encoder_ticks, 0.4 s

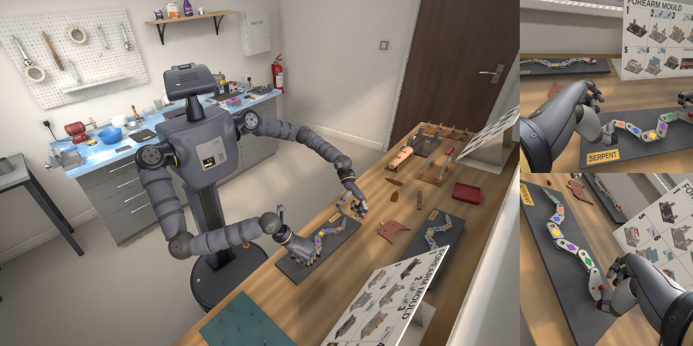R joints 48 12 -56 86 33 -67 20, 592 38 38, 3 3 -100, 81 58 5, 13, tips 17 27 106, 18 66 108, 7 43 74, -10 40 65, -22 40 58. L joints 30 61 -36 93 84 -38 33, 595 298 84, 10 -66 -74, -99 -15 0, 29, tips 16 -15 109, 16 -76 108, 6 -43 74, -10 -40 66, -21 -39 59. Torso joints 731. Base. Camera 963 -403 824, -66 50 -56, 65 75 -9
2598,2190,1415,3023,2428,1286,2278,13,17,27,106,18,66,108,7,43,74,-10,40,65,-22,40,58,2394,2737,1640,3101,2999,1617,2420,29,16,-15,109,16,-76,108,6,-43,74,-10,-40,66,-21,-39,59,731,0,0,2048

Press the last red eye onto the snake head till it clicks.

2563,2258,1509,3105,2506,1250,2347,8,17,31,105,18,64,108,7,43,74,-10,40,65,-22,39,60,2410,2773,1620,3113,2827,1581,2560,16,17,-23,106,18,-67,107,6,-44,74,-10,-40,66,-21,-39,59,731,0,0,2048
